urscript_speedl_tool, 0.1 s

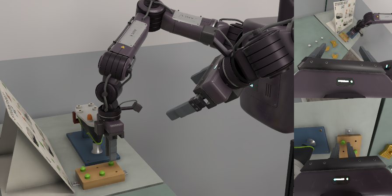R -115 594 1178, -1 100 0, 43 1 -90, 24. L 78 279 815, -60 55 59, 47 -36 81, 110. Base. Camera 656, 0 33 94, 100 1 0

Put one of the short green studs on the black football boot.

speedl(in_tool([0.001, 0.004, 0.028, 0.01, 0.01, 0.03]), a=5) # right
rq_move(200) # right
speedl(in_tool([0.000, 0.000, 0.000, 0.00, 0.00, 0.00]), a=5) # left
rq_move(0) # left
set_base([0.000, 0.000, 0.00])
